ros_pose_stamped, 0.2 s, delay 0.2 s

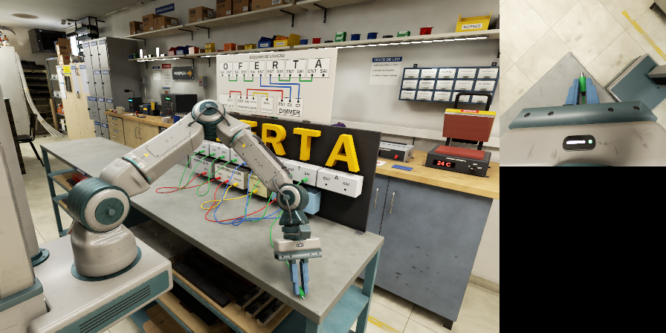R 340 -418 877, -28 -34 -90, -77 63 0, 12. Base. Camera -177 -680 1363, 73 61 -29, 65 -76 2
pose: {position: {x: 0.3403, y: -0.4176, z: 0.8766}, orientation: {x: 0.417, y: -0.880, z: 0.097, w: 0.206}}
gripper: {position: 0.0118}
base: {forward: 0.0000, left: 0.0000, turn_left: 0.000}

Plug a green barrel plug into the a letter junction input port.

pose: {position: {x: 0.3423, y: -0.4167, z: 0.9364}, orientation: {x: 0.466, y: -0.855, z: 0.110, w: 0.200}}
gripper: {position: 0.0005}
